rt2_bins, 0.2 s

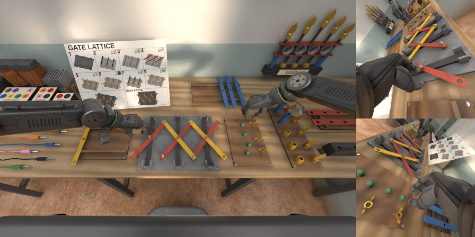R 499 -304 83, 0 0 -100, 18 98 0, 16, tips 13 25 104, 20 54 106, 5 54 105, -8 34 55, -18 33 50. L 423 160 63, 1 1 -100, -38 93 0, 22, tips 13 -22 104, 19 -57 105, 5 -57 105, -8 -34 54, -19 -34 49. Base. Head 0 55. Camera 126 -1 598, 57 0 -82, 0 -100 0

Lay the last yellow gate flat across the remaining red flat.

0 128 128 128 128 128 128 204 128 128 128 128 128 128 128 128 128 128 128 128 128 128 128 127 164 128 128 128 109 186 128 128 128 128 128 128 128 128 128 128 128 128 129 129 130 128 128 128 128 128
